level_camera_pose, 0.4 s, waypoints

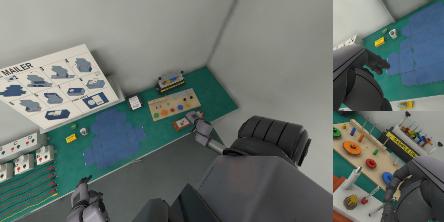R 167 840 255, -4 99 10, -42 -11 90, 0, tips 15 36 108, 21 51 109, 5 44 63, -12 42 56, -28 39 52. L -397 723 -166, 0 100 0, 74 0 -67, 96, tips 15 12 123, 26 -105 124, 5 -106 125, -16 -106 122, -40 -102 103. Base. Camera 1727, 0 93 36, 100 0 0
R542710314496599510458489590000t500500500i500500500m500500500r500500500l500500500 L401681209500600500574500433096t500500500i500500500m500500500r500500500l500500500 B500500500

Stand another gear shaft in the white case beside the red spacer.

R542712314t501505498i500495497l500499501
